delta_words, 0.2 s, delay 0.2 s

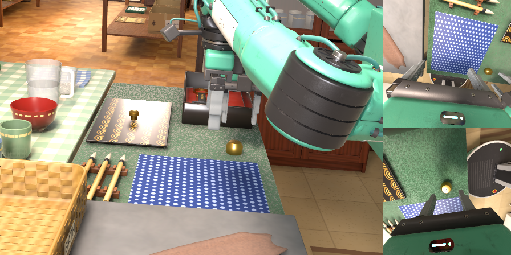R 144 422 1221, 1 100 0, 100 -1 -1, 58. L 65 325 966, 0 100 1, 1 -1 100, 110. Base. Camera 1229, 3 35 94, 100 -8 0

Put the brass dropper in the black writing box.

R down 19 near 6 tipaway 0 L left 1 B500500500
